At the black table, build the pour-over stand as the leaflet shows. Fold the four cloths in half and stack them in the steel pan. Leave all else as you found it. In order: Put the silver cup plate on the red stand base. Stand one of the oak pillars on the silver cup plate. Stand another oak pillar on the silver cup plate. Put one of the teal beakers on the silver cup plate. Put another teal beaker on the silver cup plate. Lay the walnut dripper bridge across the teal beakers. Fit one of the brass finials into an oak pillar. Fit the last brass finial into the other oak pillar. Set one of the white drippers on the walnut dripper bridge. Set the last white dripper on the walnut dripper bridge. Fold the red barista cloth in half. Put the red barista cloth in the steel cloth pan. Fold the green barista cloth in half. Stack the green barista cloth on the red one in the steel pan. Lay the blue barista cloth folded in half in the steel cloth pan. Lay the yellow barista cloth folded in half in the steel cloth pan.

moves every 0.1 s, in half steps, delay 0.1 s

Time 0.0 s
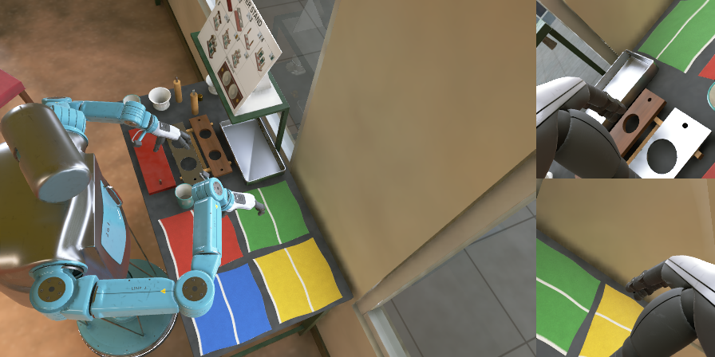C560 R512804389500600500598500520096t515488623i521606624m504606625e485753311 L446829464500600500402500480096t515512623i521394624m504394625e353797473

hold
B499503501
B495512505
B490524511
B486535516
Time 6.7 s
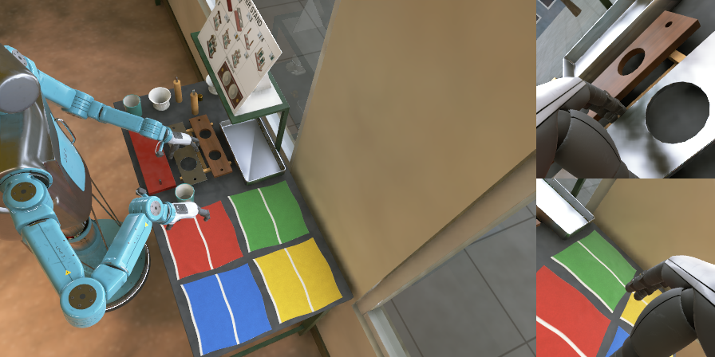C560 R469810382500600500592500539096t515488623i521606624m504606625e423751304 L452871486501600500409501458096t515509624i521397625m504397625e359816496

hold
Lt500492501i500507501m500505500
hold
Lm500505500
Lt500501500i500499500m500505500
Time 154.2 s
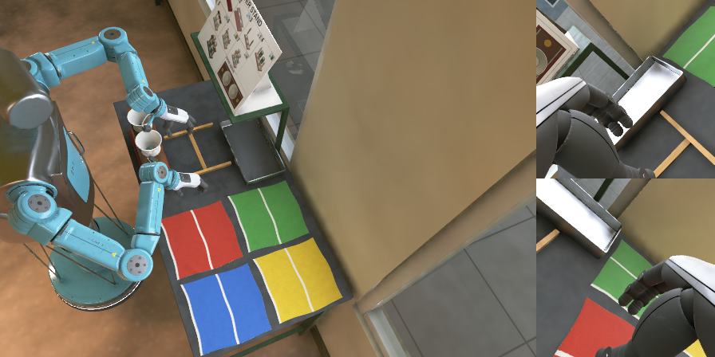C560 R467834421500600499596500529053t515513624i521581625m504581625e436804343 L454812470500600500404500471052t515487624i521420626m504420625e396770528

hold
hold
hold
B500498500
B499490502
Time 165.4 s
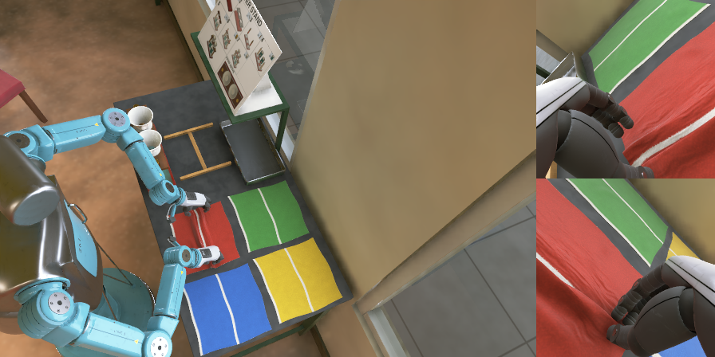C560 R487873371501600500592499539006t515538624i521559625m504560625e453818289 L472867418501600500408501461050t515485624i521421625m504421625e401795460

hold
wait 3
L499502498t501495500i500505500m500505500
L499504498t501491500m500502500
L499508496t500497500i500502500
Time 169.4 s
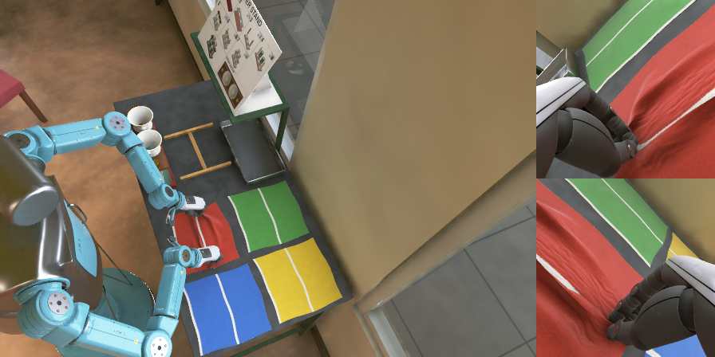C560 R487872371501600500592499539000t515540625i521554626m504556624e453818289 L471872417501600500408501461000t513453620i517446624m504448622e401798458

Li503518492
Ri499477489
R502506499m500492496 Lt506481491
L500506500m501505498
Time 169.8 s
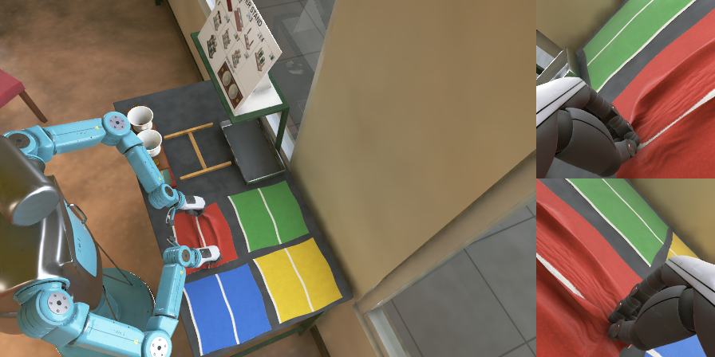C560 R487872371501600500592499539000t514541625i521552626m505554624e453818289 L471872418501600501408501461000t513452620i520447624m504448622e401798458

hold
Lm500506498
Lt505481490i499518492
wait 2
Lt505480490m501506497
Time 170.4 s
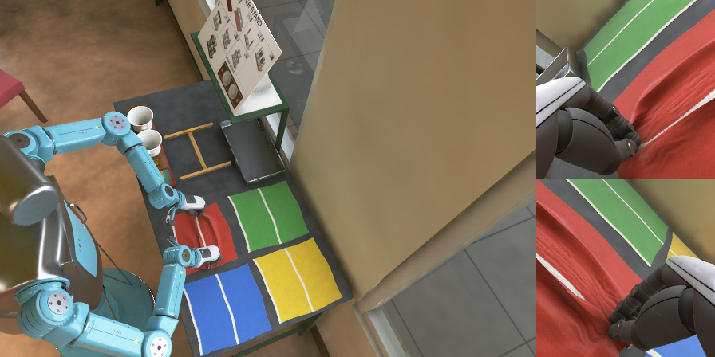C560 R487872371501600500592499539000t514541624i521552626m504554624e453818289 L471872418501600500408501461000t513452620i520448624m504449623e401798458

R502504499 L500504500i500518491
R502500499 L498500501
R502494499 L498494501i500519491
R504488499 L500488500
R502482499 L500482500m501507497
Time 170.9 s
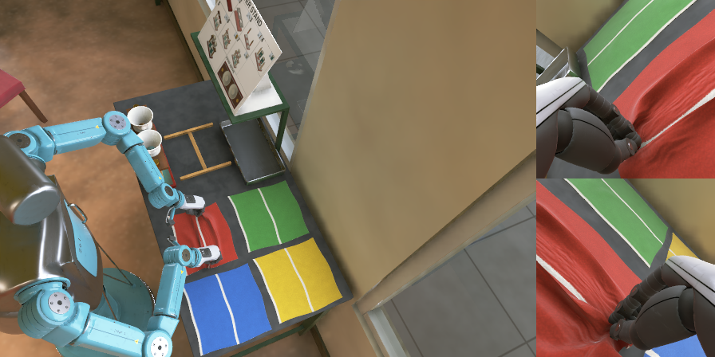C560 R487871371501600500592499539000t513542624i521551625m504554624e453818289 L471872418501600501408501461000t513451620i520447625m504449623e401797459

R501478502 L499478498
R501478502 L499478498t505480489
R503478501 L499478498t505479489m500507496
hold
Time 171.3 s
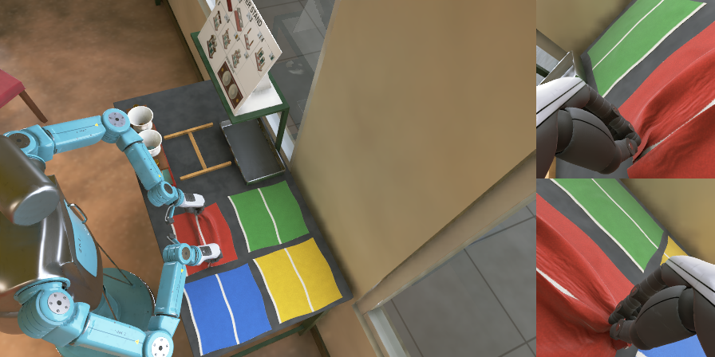C560 R487867372501600500592499539000t513542624i521551625m504554624e454816289 L471867417501600501408501461000t514452621i520447625m505449624e401795460

hold
R500500500 L501500502i499520490
Lt505481490i500519491
R500500500 L500500500t504485492i499516493m500504498
Lt502499497i500503497m499495500
Lt501521502i502485501m499484502
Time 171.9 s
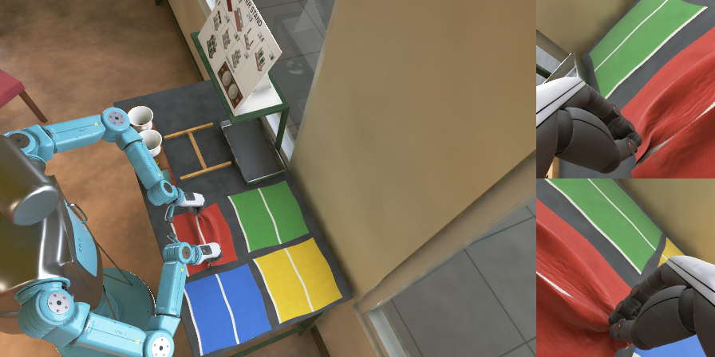C560 R487866372501600500592499539000t513542624i521551625m504554624e455816289 L471866417501600500408501461000t514451621i520447625m504449624e401795460

Lt500533503i502479502m499479502
Li501478502m500482502
Lt500517501i500486500m500488500
Li499494499
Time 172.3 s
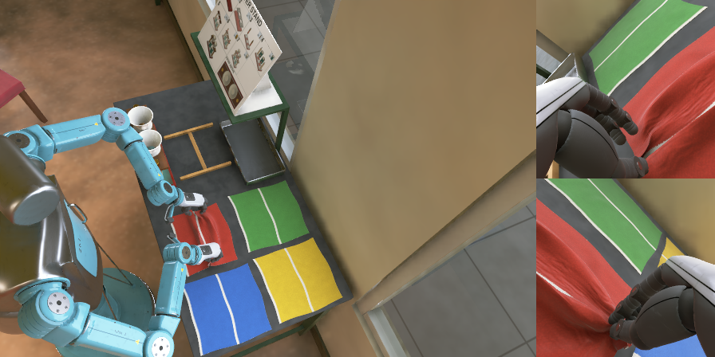C560 R487866372501600500592499539000t513542624i521551625m504554624e455816289 L470866417501600500408501461040t514481623i523426626m503427626e401795460

Lt501501501
Lm501499500
hold
Li500501500
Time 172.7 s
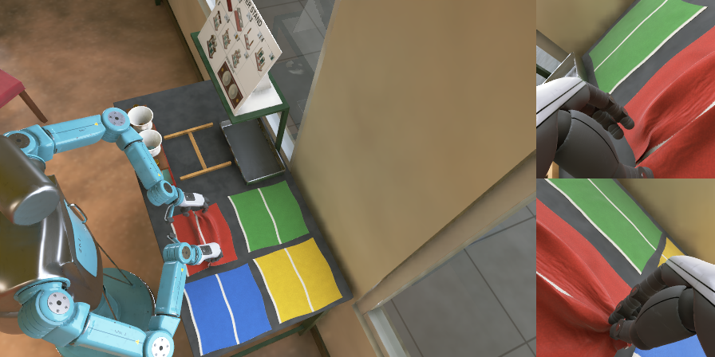C560 R487866372501600500592499539000t513542624i521551625m504554624e454816289 L470866417501600500408501461046t514484624i522422626m504423625e401795460

Lt501499500
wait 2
L498510501t500499500
L496520499
L494526500
L494524500
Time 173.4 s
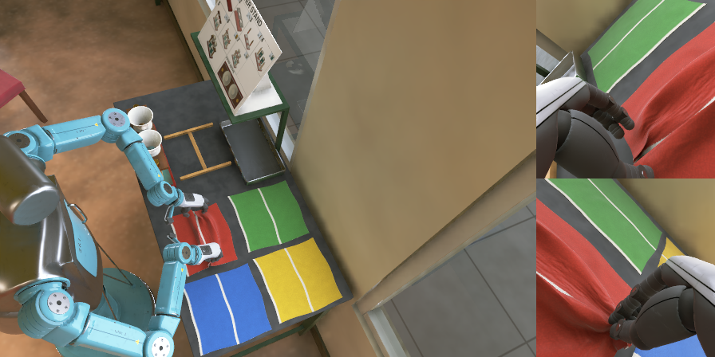C560 R487866372501600500592499539000t513542624i521551625m504554624e454816289 L470868417501600501408501461045t515483624i522423626m504423625e401796460

L496516499
hold
hold
hold
